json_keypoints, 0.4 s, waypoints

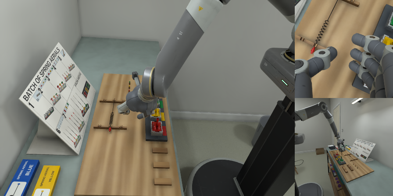R 659 -16 119, 19 -52 -83, -95 -31 -2, 24, tips 0 -25 176, 30 23 178, 0 23 178, -30 22 178. Base. Camera 710 673 708, -12 -79 -60, -99 9 8
{"arm": {"points": [636.2, 46.5, 219.2, 680.0, -9.0, 119.8, 638.0, -22.8, 118.8], "thumb": [0.0, -25.0, 175.5], "index": [30.3, 22.6, 178.1], "middle": [0.0, 22.6, 177.8], "ring": [-30.3, 22.4, 178.3]}, "base": [0.0, 0.0, 0.000]}

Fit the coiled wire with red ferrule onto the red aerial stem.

{"arm": {"points": [719.1, -29.7, 206.1, 745.1, -48.9, 88.5, 701.1, -51.1, 87.4], "thumb": [0.0, -25.1, 175.5], "index": [30.3, 22.4, 178.0], "middle": [0.0, 22.9, 177.8], "ring": [-30.3, 23.1, 178.3]}}
